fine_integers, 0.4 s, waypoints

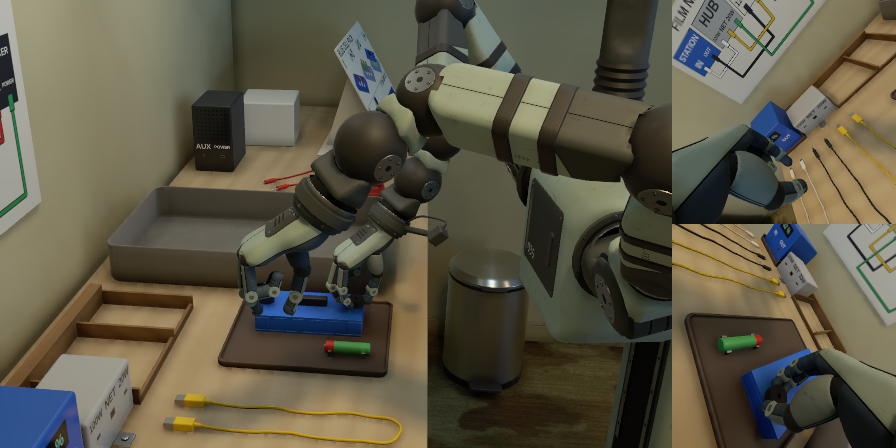R 384 -48 49, -1 -1 -100, 96 27 -1, 17, tips 14 25 104, 19 54 105, 5 56 105, -8 35 48. L 499 269 221, 0 0 -100, -100 0 0, 11, tips 13 -23 104, 13 -56 105, 5 -37 62, -8 -34 56. Base. Camera 470 987 630, -5 -91 -40, -100 5 1
38364,-4824,4915,-18995,-24951,167,1696,1385,2520,10404,1941,5374,10524,546,5578,10475,-833,3499,4849,49856,26932,22131,22205,-22208,-21,1095,1286,-2266,10430,1256,-5565,10507,511,-3676,6248,-837,-3365,5553,0,0,0

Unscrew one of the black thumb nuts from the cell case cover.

38119,-5094,4755,-8578,-30106,183,210,1251,3228,10200,1895,4978,10398,546,5178,10375,-831,3541,4719,49882,26898,22122,22207,-22203,-31,1141,1301,-2260,10427,1243,-5657,10565,506,-3666,6226,-759,-3363,5565,1,-2,-2
